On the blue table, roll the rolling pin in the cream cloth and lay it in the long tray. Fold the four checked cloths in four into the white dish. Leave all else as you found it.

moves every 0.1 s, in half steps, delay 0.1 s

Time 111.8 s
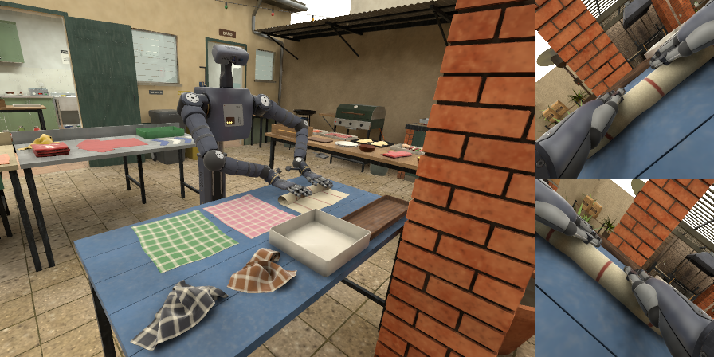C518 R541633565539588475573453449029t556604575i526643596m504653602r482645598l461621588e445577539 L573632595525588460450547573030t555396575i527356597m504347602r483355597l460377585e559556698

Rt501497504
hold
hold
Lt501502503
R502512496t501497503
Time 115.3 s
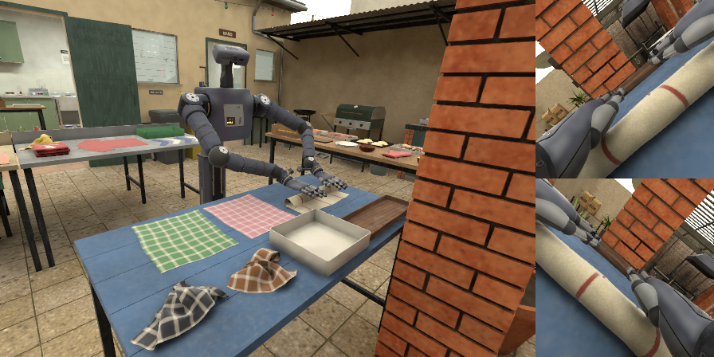C518 R554626549538588473573453450029t553605574i526643596m504653602r482645598l460621587e450572537 L587626581527588461451547574030t556396574i527356597m504347602r483355597l460377585e563557689

R476494525 L476494525
R470494531 L469496532
R465496535 L468496534
R465498535 L466498533
R469504532e491508501 L470502531
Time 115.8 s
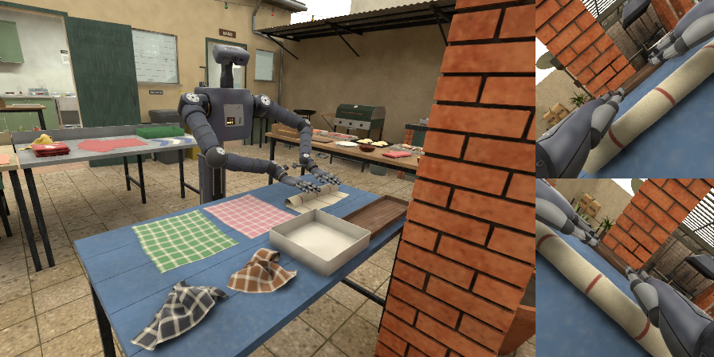C518 R546625558538588473573453450029t555604574i526643596m504653602r482645598l461621588e446574537 L579625590527588461451547574030t556396574i527356597m504347602r483355597l460377585e561554696

R473512528 L473510528e496492516
R477516523 L476518525
R481518520 L481518518
R487516514 L486516513
R492512509 L492510509
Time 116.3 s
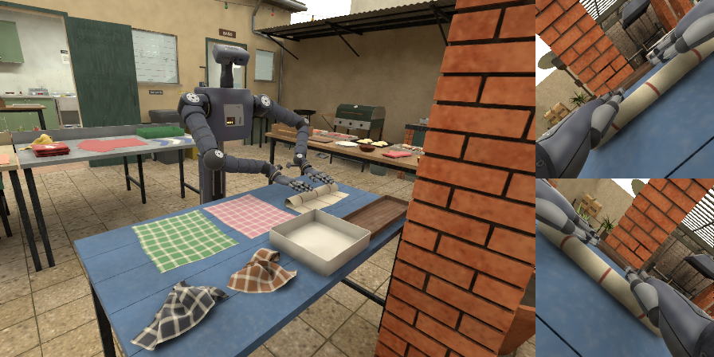C518 R540628564538588473573453450029t555604574i526643596m504653602r482645598l461621588e444577538 L573628596527588461451547574030t556396574i527356597m504347602r483355597l460377585e559554699

L496506505
R497502501 L499502502
hold
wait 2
R500502500 L500502500
R500506500 L500508500
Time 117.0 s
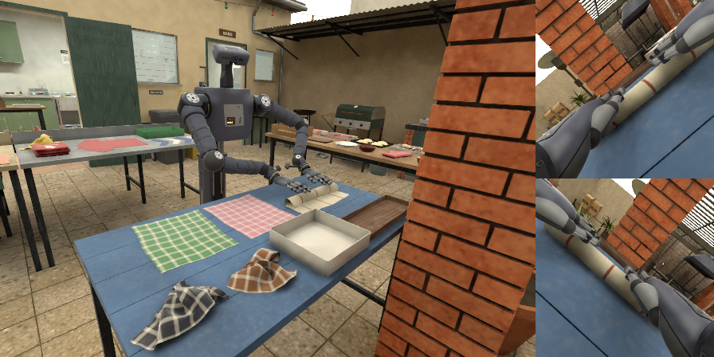C518 R539629565538588473573453450029t555604574i526643596m504653602r482645598l461621588e444577539 L572629597527588461451547574030t556396574i527356597m504347602r483355597l460377585e559554700

R499512502 L498514499
R498520504 L497516501499502502500
R500522504501498498500 L497512501
R498516504 L497506501
R499512502 L497502501
